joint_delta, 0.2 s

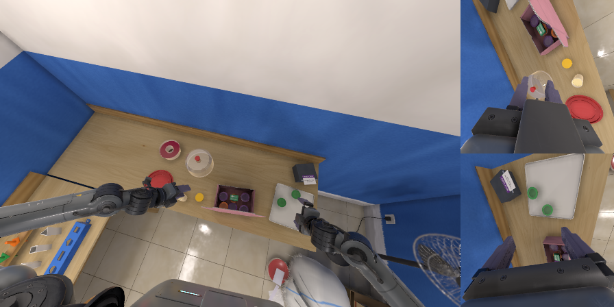R joints -23 59 -17 131 -37 -57 1, 318 -290 307, 42 0 -91, -91 0 -42, 94. L joints 38 83 -86 136 -19 -28 -24, 306 235 353, 38 -38 -85, -60 60 -53, 37. Torso joints 735. Base. Head 10 66. Camera 219 10 1045, 40 7 -91, 18 -98 0

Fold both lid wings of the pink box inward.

R498502501500501502500500 L500499500500499499501500 B487508552 E500500
